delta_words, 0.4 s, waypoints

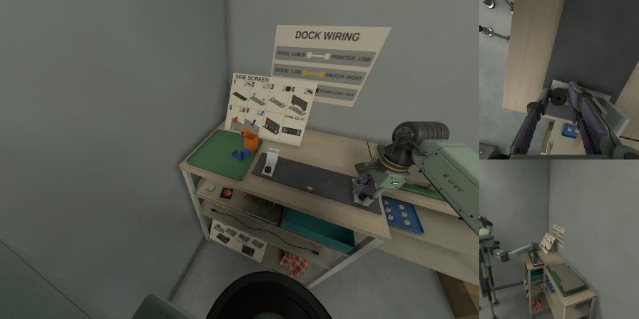R 427 461 319, 0 100 0, 13 0 99, 33. Base. Head 23 42. Camera 1347, 0 68 74, 100 0 0

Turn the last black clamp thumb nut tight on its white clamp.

R right 0 ccw 38 close 12 B500500500
